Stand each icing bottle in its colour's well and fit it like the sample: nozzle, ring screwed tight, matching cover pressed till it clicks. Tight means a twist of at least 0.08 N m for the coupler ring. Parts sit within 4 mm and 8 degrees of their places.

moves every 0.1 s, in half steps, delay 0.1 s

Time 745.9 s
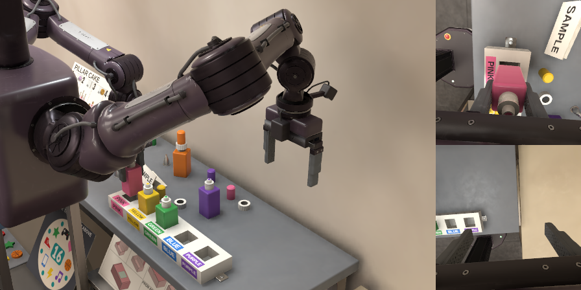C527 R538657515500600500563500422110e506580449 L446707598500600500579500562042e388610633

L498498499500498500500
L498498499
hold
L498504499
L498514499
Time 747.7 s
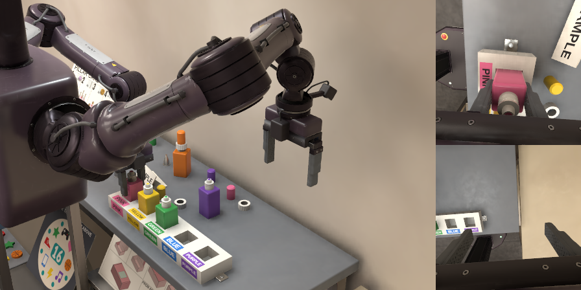C527 R538657515500600500563500422110e506580449 L446718598500600500578500562042e391615633

hold
hold
hold
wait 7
L496498499
hold
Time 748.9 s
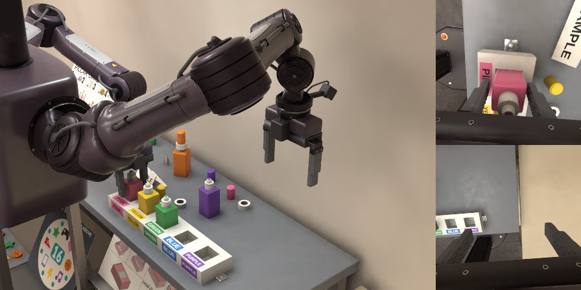C527 R538657515500600500563500422110e506580449 L446718598500600500578500562057e391616633

hold
hold
L498484499
L498462499
L498432499e485462501
L492410504500506500508e477452498
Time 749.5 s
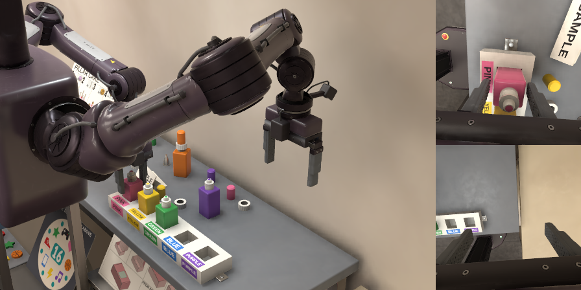C527 R538657515500600500563500422110e506580449 L446714598500600500578500562057e390614634

L477422538500534500500e449462500
L461448575500564500500e421472501
L448474600500580500500e416486497
L445490610500584500500e417498495
L445500610500586500500
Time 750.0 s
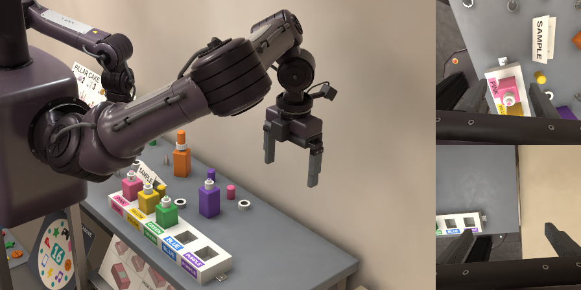C527 R538657515500600500563500422110e506580449 L439698612500600500597499526065e372605633

L447502608502588501500
L447504608502588501500
L448504607502586501500
L447506602502582501500e477502494
L453506593502574501500
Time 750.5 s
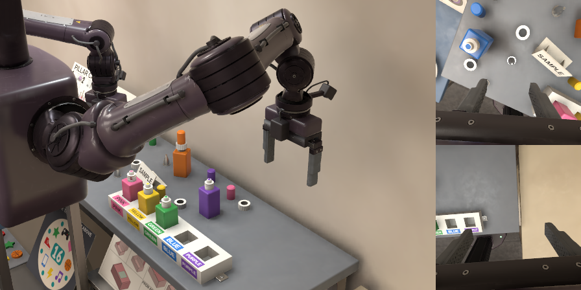C527 R538657515500600500563500422110e506580449 L425698643500600500585499447065e355608631

L466504569502554501500
L479502539502534501500
L492498516502518501500
hold
L499498497
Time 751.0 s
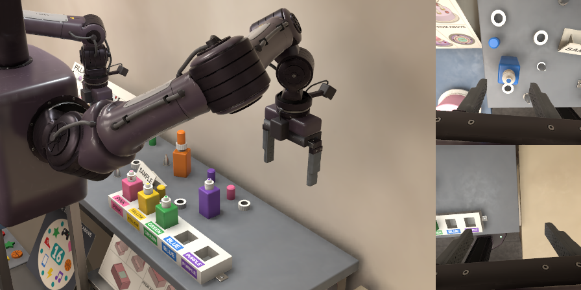C527 R538657516500600500563500422110e506580449 L417700659500600500553500415065e353608630

hold
hold
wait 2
L501498496
hold
hold
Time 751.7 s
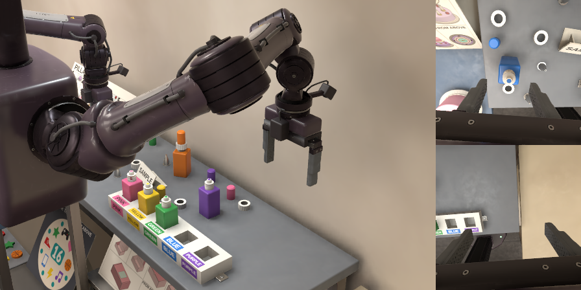C527 R538657515500600500563500422110e506580449 L417700659500600500553500415065e353608630

hold
L499520497501498498500
L499544497e511520506
L496560499e516528508
L498566499e516528508
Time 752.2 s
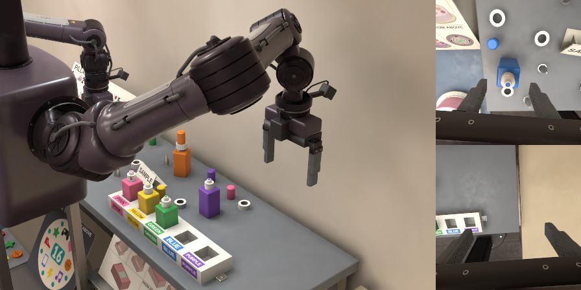C527 R538657515500600500563500422110e506579449 L417705659500600500554500416065e353610631

L499560497500500500500e516526508
L499548497500500500472e517522506
L499530497
L499510497
hold
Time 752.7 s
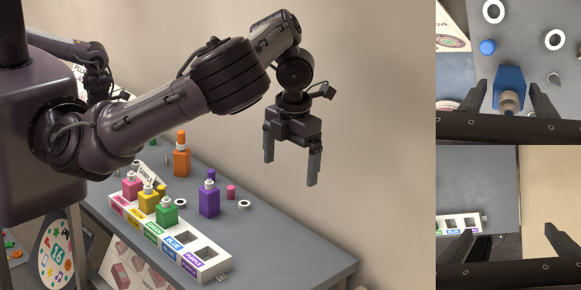C527 R538657515500600500563500422110e505580449 L417720659500600500554500416065e356617632

L499498497
hold
hold
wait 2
L499472497
L499446497
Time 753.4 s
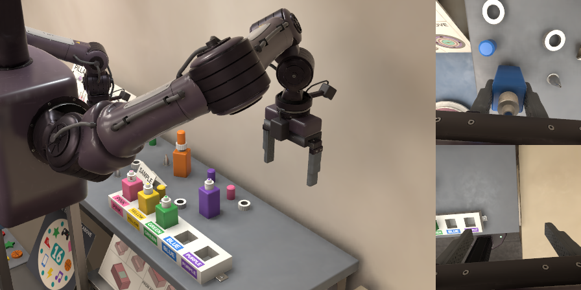C527 R538657515500600500563500422110e505580449 L417720659500600500554500416042e356617632

L499434497
L497438497
L499460497
hold
hold
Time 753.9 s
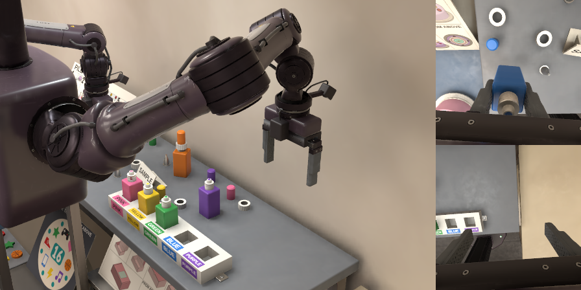C527 R538657515500600500563500422110e505580449 L417706659500600500554500416042e352614631

hold
L505484491
L513468477500498500500
L530454449
L546450421500498500500
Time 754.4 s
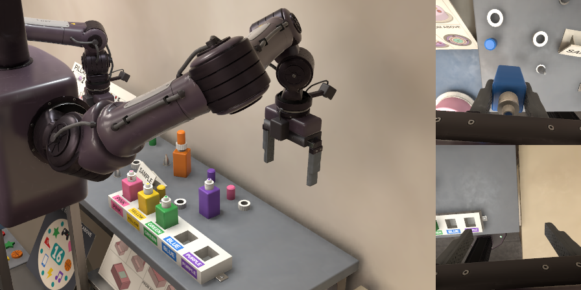C527 R538657516500600500563500422110e505580449 L419703657500600500554500416042e352613631

L558454402e540474508
L562462395500498500500e552460509
L566468392e568450506
L564472389500498500500e578452503
L564474389500496500500e586450498
